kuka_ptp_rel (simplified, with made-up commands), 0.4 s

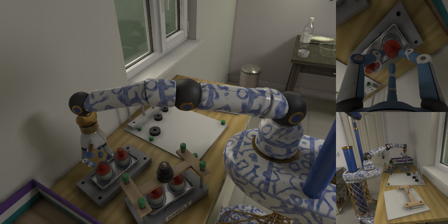R joints -35 70 -22 33 21 80 14, 626 321 133, 0 0 -100, 99 16 0, 35, tips 0 -26 146, 22 12 147, -21 13 147. Torso joints 592. Base. Camera 103 690 744, 41 -71 -58, -88 -47 -5

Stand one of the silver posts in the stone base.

PTP_REL {A1 2.61, A2 -6.55, A3 -4.25, A4 9.05, A5 2.49, A6 -3.23, A7 -6.95}
GRIP(38.1)
